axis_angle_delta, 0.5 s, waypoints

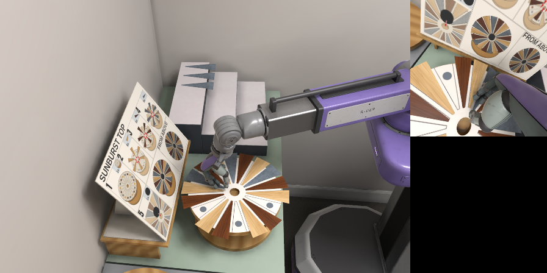R 631 234 152, -39 14 -91, 85 -32 -42, 21, tips 15 29 122, 24 65 122, 6 65 123, -9 31 79, -18 32 70. Base. Camera 544 1003 1109, 12 -71 -69, -99 -12 -4

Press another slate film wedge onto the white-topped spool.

position: 2.1 -1.1 -0.2; rotation: 0.55 0.83 -0.08 0.1; gripper: 2.2; thumb: 0.0 0.0 0.0; index: 0.0 0.1 0.0; middle: 0.1 0.1 0.0; ring: 0.0 0.0 0.0; little: 0.0 0.0 0.0
base: 0.0 0.0 0.0
